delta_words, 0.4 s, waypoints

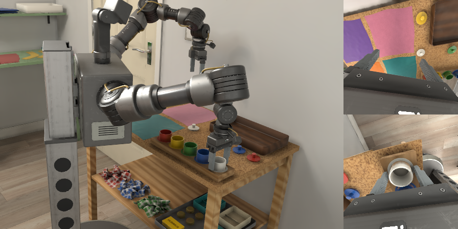R 214 641 1160, 0 100 0, -75 0 -67, 70. L 151 443 1729, 0 100 0, 31 0 -95, 110. Base. Camera 687, 2 36 93, 100 -6 0

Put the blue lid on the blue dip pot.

R right 14 up 41 away 23 tipaway 0 L right 0 B500500500
